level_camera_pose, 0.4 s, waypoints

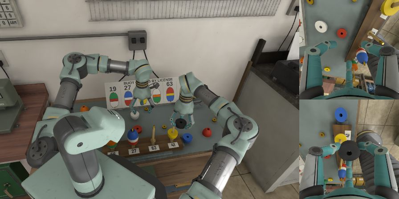R 175 665 637, 0 100 -1, -28 -1 -96, 48, tips 0 -32 146, 28 16 146, -28 16 146. L -20 662 733, 0 100 0, 89 0 -46, 69, tips 0 42 146, 37 -21 146, -37 -21 146. Base. Camera 890, 2 63 77, 100 -3 0
R544666409500600499472499404048t500500500i500500500m500500500 L495666433500600500589500454069t500500500i500500500m500500500 B500500500

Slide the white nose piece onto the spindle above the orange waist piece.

R537666418500600500472500404033t501520492i476487490m523484489 L458675447500600500591500459069
